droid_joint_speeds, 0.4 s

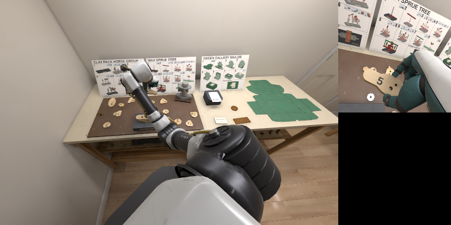R joints 33 10 100 -19 -105 52, 530 -361 249, 15 8 -99, 47 -88 0, 24, tips 15 19 124, 15 70 125, 7 45 63, -10 42 56, -22 41 51. Torso joints 446. Base. Head -45 50. Camera 47 -59 694, 45 -45 -77, -71 -71 0

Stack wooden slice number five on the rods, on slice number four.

[-0.12, -0.05, 0.43, 0.27, -0.12, -0.47, 0.91, 0.000, 0.000, 0.000, 0.000, 0.000, 0.000, 0.000, 0.000, 0.000, 0.000, 0.000, 0.000, 0.000, 0.000, 0.000, 0.000, 0.000, 0.000, 0.000, 0.00, 0.00]
